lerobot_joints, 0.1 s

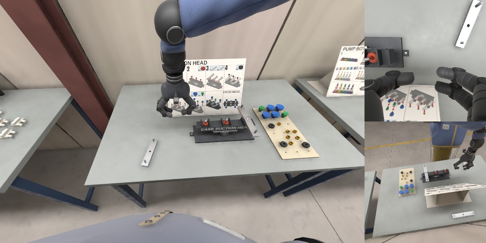R joints 120 10 -106 120 -67 20 100, 554 102 132, 0 -1 -100, -17 99 -1, 39, tips 0 -32 158, 15 30 160, -15 30 160. Torso joints 613. Base. Camera 133 10 576, 65 10 -76, 16 -99 0
{"j1.pos": 119.6, "j2.pos": 10.4, "j3.pos": -106.1, "j4.pos": 120.2, "j5.pos": -67.1, "j6.pos": 19.8, "j7.pos": 99.8, "grip.pos": 25, "thumb_x.pos": 0.0, "thumb_y.pos": -31.6, "thumb_z.pos": 158.5, "index_x.pos": 15.2, "index_y.pos": 29.6, "index_z.pos": 160.1, "middle_x.pos": -15.2, "middle_y.pos": 29.6, "middle_z.pos": 159.7, "t1.pos": 613.2, "forward.pos": 0.0, "left.pos": 0.0, "turn_left.pos": 0.0}

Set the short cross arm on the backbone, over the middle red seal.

{"j1.pos": 116.7, "j2.pos": 5.7, "j3.pos": -104.6, "j4.pos": 120.9, "j5.pos": -66.6, "j6.pos": 16.7, "j7.pos": 110.9, "grip.pos": 26, "thumb_x.pos": 0.0, "thumb_y.pos": -31.8, "thumb_z.pos": 158.5, "index_x.pos": 15.2, "index_y.pos": 29.7, "index_z.pos": 160.1, "middle_x.pos": -15.2, "middle_y.pos": 29.6, "middle_z.pos": 159.6, "t1.pos": 613.9, "forward.pos": 0.0, "left.pos": 0.0, "turn_left.pos": 0.0}
